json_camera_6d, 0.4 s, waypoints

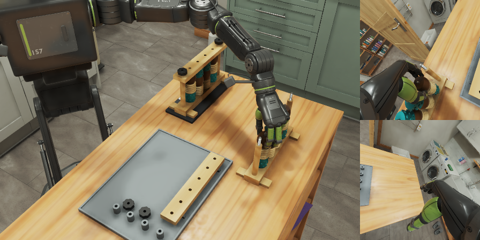R -427 53 857, 2 75 66, 34 62 -71, 96, tips 15 -12 123, 21 106 124, 4 106 125, -13 107 122, -28 104 102. L 247 54 1145, 0 76 65, -37 -60 71, 35, tips 14 -20 124, 23 -70 126, 6 -70 125, -10 -42 56, -22 -42 51. Base. Camera 938, -2 -75 -66
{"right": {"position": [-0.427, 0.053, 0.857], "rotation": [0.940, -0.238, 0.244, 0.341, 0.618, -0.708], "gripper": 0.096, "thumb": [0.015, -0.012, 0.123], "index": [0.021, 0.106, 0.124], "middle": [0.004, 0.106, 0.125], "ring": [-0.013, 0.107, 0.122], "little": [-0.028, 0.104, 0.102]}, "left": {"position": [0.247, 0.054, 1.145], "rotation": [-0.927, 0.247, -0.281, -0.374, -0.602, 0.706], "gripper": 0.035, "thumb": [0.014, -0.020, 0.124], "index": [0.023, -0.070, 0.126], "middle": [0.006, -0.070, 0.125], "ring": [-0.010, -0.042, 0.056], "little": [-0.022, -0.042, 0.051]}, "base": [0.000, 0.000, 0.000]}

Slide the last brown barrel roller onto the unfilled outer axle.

{"right": {"position": [-0.428, 0.053, 0.857], "rotation": [0.940, -0.239, 0.244, 0.341, 0.617, -0.709], "gripper": 0.096, "thumb": [0.015, -0.012, 0.123], "index": [0.021, 0.106, 0.124], "middle": [0.004, 0.106, 0.125], "ring": [-0.013, 0.107, 0.122], "little": [-0.028, 0.104, 0.102]}, "left": {"position": [0.247, 0.056, 1.148], "rotation": [-0.927, 0.247, -0.281, -0.374, -0.602, 0.706], "gripper": 0.021, "thumb": [0.016, -0.033, 0.122], "index": [0.023, -0.062, 0.124], "middle": [0.007, -0.064, 0.124], "ring": [-0.010, -0.043, 0.056], "little": [-0.021, -0.041, 0.051]}, "base": [0.000, 0.000, 0.000]}
